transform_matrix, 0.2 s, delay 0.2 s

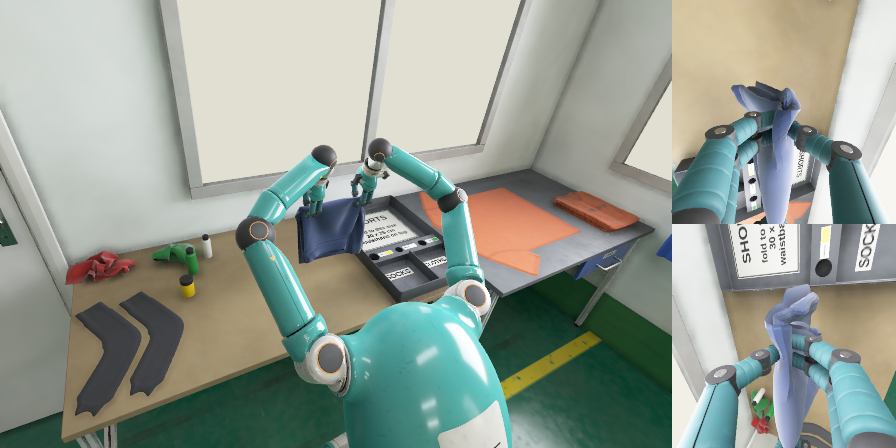R 562 -124 1112, 36 1 -93, -93 -1 -36, 4, tips 0 -10 143, 12 11 145, -12 11 145. L 565 61 1112, 37 0 -93, 93 1 37, 5, tips 0 9 143, 12 -12 145, -12 -13 145. Base. Camera -341 492 1727, 71 -43 -55, -47 -88 8
right matrix: 0.010 -0.933 0.361 0.562 -1.000 -0.007 0.011 -0.124 -0.008 -0.361 -0.933 1.112; gripper: 0.004; thumb: 0.000 -0.010 0.143; index: 0.012 0.011 0.145; middle: -0.012 0.011 0.145
left matrix: -0.007 0.928 0.372 0.565 1.000 0.006 0.004 0.061 0.001 0.372 -0.928 1.112; gripper: 0.005; thumb: 0.000 0.009 0.143; index: 0.012 -0.012 0.145; middle: -0.012 -0.013 0.145
base: 0.000 0.000 0.000

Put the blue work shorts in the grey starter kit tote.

right matrix: 0.011 -0.932 0.361 0.561 -1.000 -0.006 0.013 -0.125 -0.009 -0.361 -0.932 1.113; gripper: 0.000; thumb: 0.000 0.008 0.134; index: 0.012 -0.004 0.139; middle: -0.012 -0.004 0.139
left matrix: -0.007 0.928 0.372 0.565 1.000 0.006 0.005 0.060 0.002 0.373 -0.928 1.112; gripper: 0.000; thumb: 0.000 -0.008 0.134; index: 0.012 0.002 0.139; middle: -0.012 0.003 0.138
base: 0.006 -0.039 0.000
